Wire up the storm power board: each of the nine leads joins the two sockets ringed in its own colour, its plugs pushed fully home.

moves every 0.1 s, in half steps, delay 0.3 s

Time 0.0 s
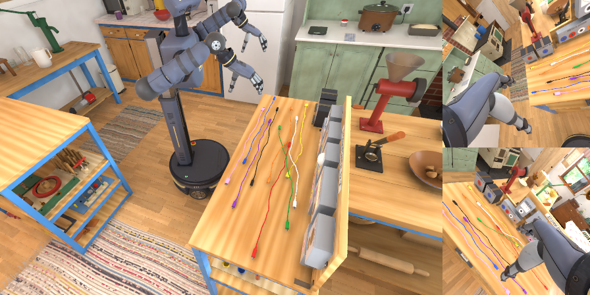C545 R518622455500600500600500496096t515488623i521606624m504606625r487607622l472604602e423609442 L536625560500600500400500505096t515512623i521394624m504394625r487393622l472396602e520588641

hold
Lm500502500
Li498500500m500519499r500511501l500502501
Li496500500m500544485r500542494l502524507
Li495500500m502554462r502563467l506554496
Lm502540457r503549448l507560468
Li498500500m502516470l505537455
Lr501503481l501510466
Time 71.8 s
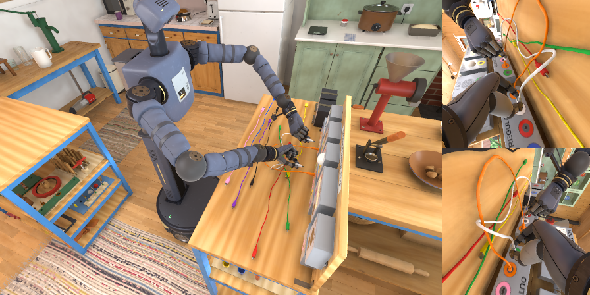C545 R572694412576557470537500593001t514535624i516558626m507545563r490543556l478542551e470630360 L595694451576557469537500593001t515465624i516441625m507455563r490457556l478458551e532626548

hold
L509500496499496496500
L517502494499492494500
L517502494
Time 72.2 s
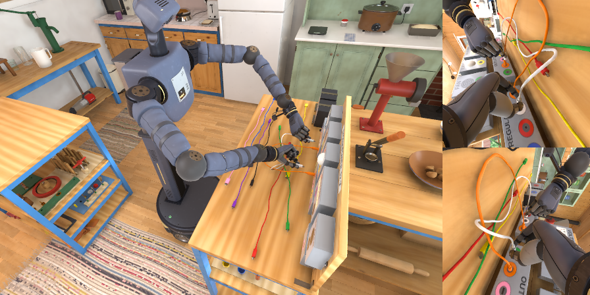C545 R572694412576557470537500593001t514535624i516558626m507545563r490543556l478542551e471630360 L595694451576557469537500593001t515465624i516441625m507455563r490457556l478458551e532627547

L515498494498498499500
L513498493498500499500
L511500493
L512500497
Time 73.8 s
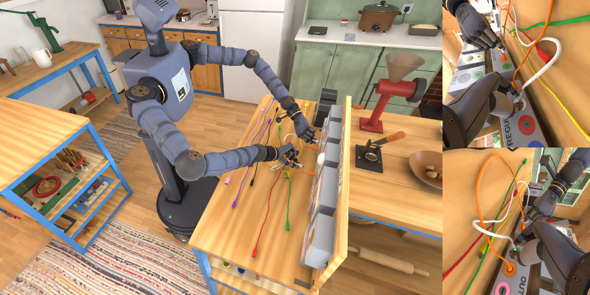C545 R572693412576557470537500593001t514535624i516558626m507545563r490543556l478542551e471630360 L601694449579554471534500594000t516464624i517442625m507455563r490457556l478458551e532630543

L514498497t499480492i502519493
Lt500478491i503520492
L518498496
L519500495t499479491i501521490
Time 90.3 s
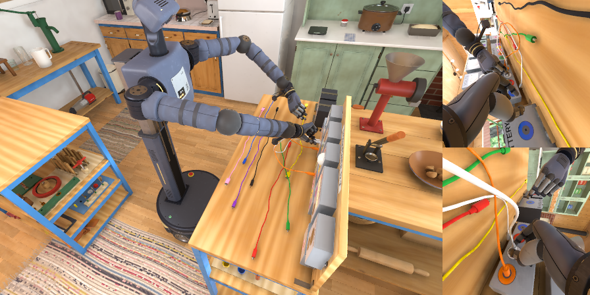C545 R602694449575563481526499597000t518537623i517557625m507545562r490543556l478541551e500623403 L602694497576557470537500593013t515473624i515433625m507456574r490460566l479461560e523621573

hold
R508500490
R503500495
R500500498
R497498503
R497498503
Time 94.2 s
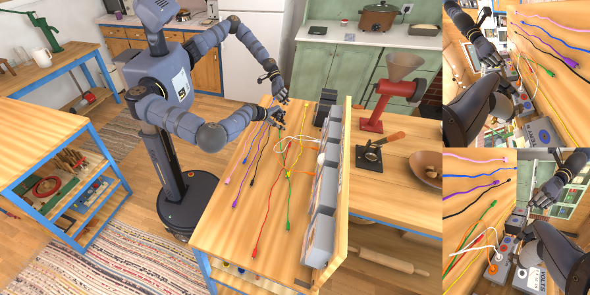C545 R563673455577560479527500596012t515527624i515566625m506543574r490540566l479539559e487615374 L577673503569564466543501590007t515469624i516438626m506456574r490460566l478461559e510600590

R506504492 L506504492 B522499461
B518500470
L501500497 B508500487
R492494509 L492494509
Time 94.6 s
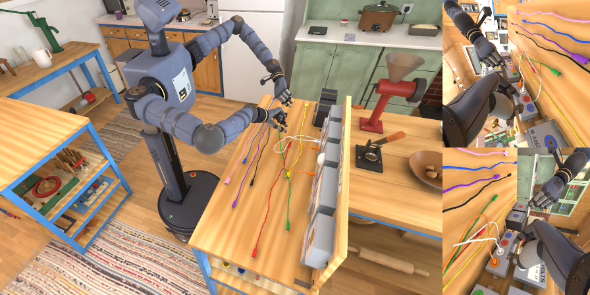C545 R564672448576560475532500595012t515527624i515566625m506543574r490540566l479539559e486615370 L580673495567564462548501588007t515469624i516438626m506456574r490460566l478461559e518600584

L488492513497500499500
L490494508
hold
hold
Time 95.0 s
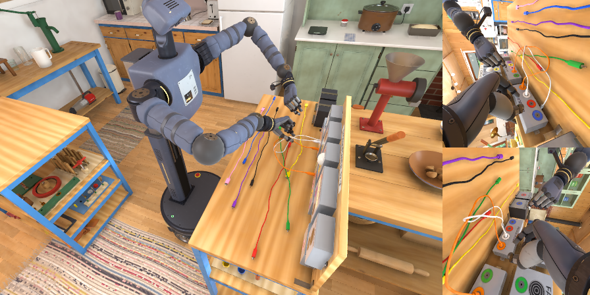C545 R569674436574561471537500593012t515527624i515566625m506543574r490540566l479539559e483615365 L587674483564565459553501585007t515469624i516438626m506456574r490460566l478461559e529600577

hold
hold
hold
hold
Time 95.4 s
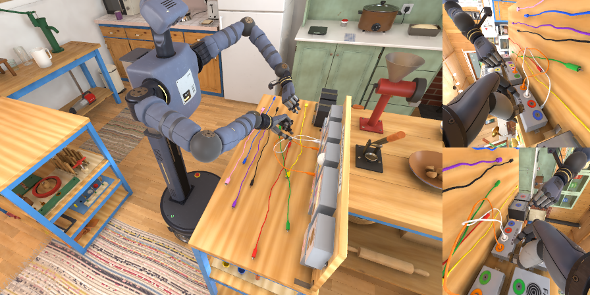C545 R568673437574560471537500593012t515527624i515566625m506543574r490540566l479539559e484615365 L586673484565564459553501585007t515469624i516438626m506456574r490460566l478461559e528600578

R492480494 L523510481501502502500
R480458492499500498500 L546522463502504506500e538524455
R471440491 L560532452503506508500e548534437
R467434490499500498500 L567536449504506507500e550534424
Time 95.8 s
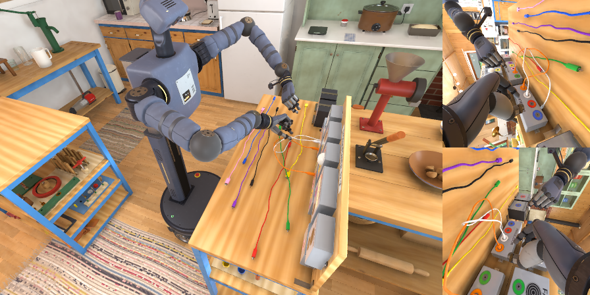C545 R567673438574560471537500593012t515527624i515566625m506543574r490540566l479539559e484615365 L586673484565564459553501585007t515469624i516438626m506456574r490460566l478461559e528600578

R467434490499502498500 L566540452504506507500e547536416
R467448490499502498500 L558546459502506506500e540540419
R474480492499500498500 L545548472501504504500
R481512494499500498500 L536546481
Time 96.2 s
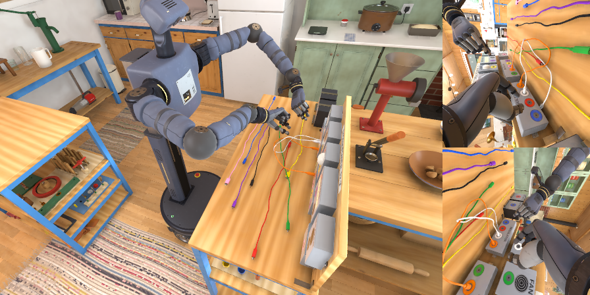C545 R562661436575559470537500593012t515527624i515566625m506543574r490540566l479539559e480607361 L598679475560568458556502583007t515469624i516438626m506456574r490460566l478461559e538606564

R489530498 L526540489500500500500
R496528501 L517532494
R500516500 L509516497
R500506500 L502504499
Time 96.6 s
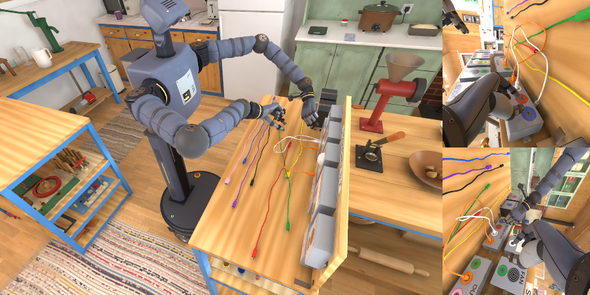C545 R556656434576558470537500593012t515527624i515566625m506543574r490540566l479539559e476604358 L608689468556571457559503581007t515469624i516438626m506456574r490460566l478461559e544615549

hold
hold
L498524501492500490500
L499548503487500481500
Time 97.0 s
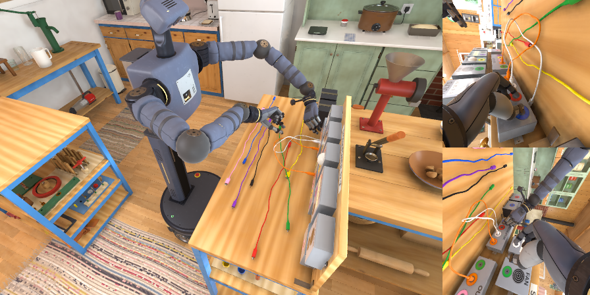C545 R556660434576558470537500593012t515527624i515566625m506543574r490540566l479539559e476607358 L610694467556571457559503581007t515469624i516438626m506456574r490460566l478461559e545619546

L499554504487498481500
L499544504488498485500
L499534503
L498524501499500496500
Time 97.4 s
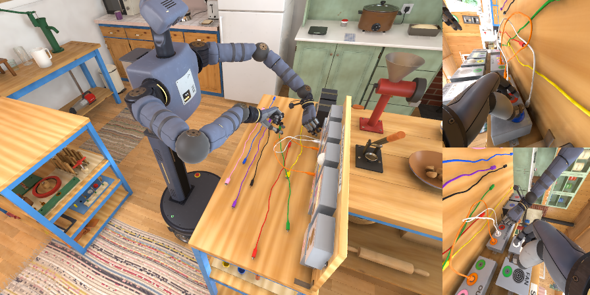C545 R556660434576558470537500593012t515527624i515566625m506543574r490540566l479539559e476608358 L610699467560565454559503581007t515469624i516438626m506456574r490460566l478461559e544625548

L499512498499500498500
hold
hold
Li500499500
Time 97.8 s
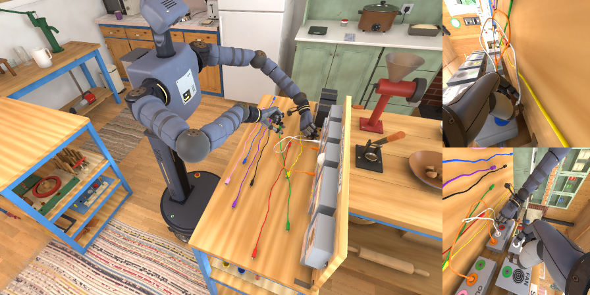C545 R556660434576558470537500593012t515527624i515566625m506543574r490540566l479539559e476607358 L610706467565558451558503581007t514469624i516438626m506456574r490460566l478461559e542634548

Lt501497501i500504500
Lt501496501i500505500
Lt501495500i501506500
Lt501493500i501507500
Lt501494499i501508499
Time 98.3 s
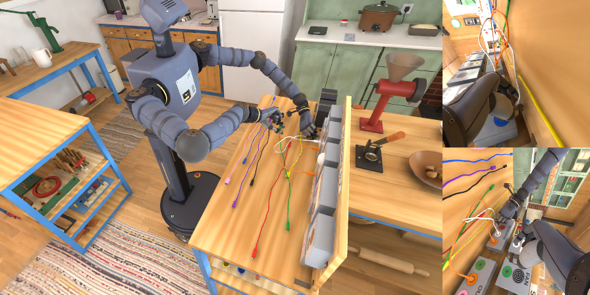C545 R556660434576558470537500593012t515527624i515566625m506543574r490540566l479539559e476608358 L610706467566557451558503581007t514469624i515438626m506456574r490460566l478461559e541634549

Lt501494500i501509499
Lt500495500i501509498
Lt500496500
Lt500494500i501508498
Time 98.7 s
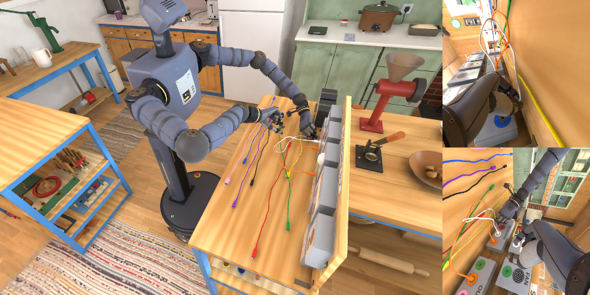C545 R555660434576558470537500593012t515527624i515566625m506543574r490540566l479539559e476608358 L610706467565557450559503581000t514462625i516443627m506456574r490460566l478461559e541634549

hold
Lt501496499i501505499
Lt501492497i502511496m500500499r500499499l501500499
L501506504t501489496i502514495m500500497r500500497l501500497
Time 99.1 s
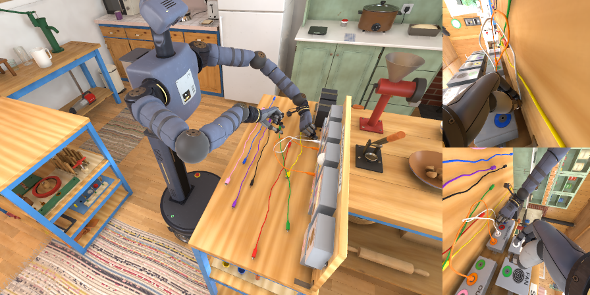C545 R555660434576558470537500593012t515527624i515566625m506543574r490540566l479539559e476607358 L610706467565557450559503581000t514458625i516446626m506456574r490460566l478461559e541634548

hold
Lm500500497r500500497l501500497
Lm500500497r500500497
Lm500500497r500500497l500500498
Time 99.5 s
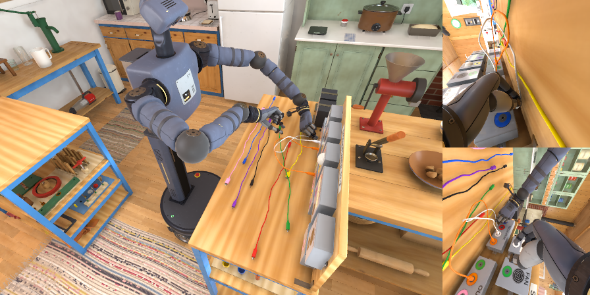C545 R556660434576558470537500593012t515527624i515566625m506543574r490540566l479539559e476607358 L610706467565557450558503581000t514458625i517448626m506456573r490460565l479461558e541634548

Lm500500497r500500497l500500498
L494506508m500500497l500500498
L484504516m500500497r500499497l500499498
L474504524i502512496m500500497l500499498
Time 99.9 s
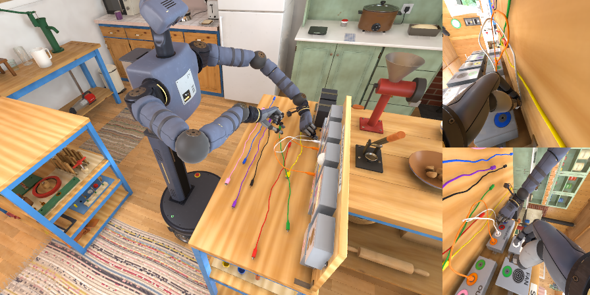C545 R556660434576558470537500593012t515527624i515566625m506543574r490540566l479539559e476607358 L610706467566557450558503581000t513458625i517449625m506456569r490460561l479461555e541634548

L467502526m500500497
L466500524m500499498r499499499l500499499
L469500521
L479500513t502489496i502511496r499498499l500499499
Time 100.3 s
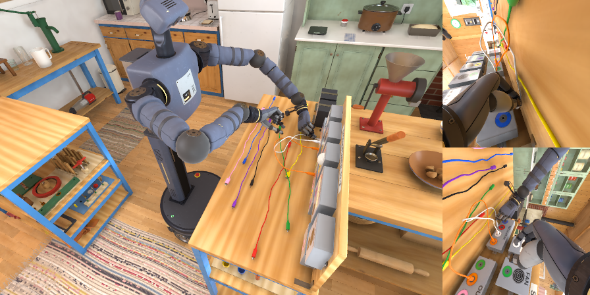C545 R556660434576558470537500593012t515527624i515566625m506543574r490540566l479539559e476607358 L608706469566557451558503581000t513458625i517449625m506456565r491459557l479460552e540633553

Lt502492498i502508498m500500501r500499500l500500501
Li501507498m500501503r500500502
Lt502492498m500501503r500500503l501501502
Lt502491497i501508497m500500503r500500502l501501502
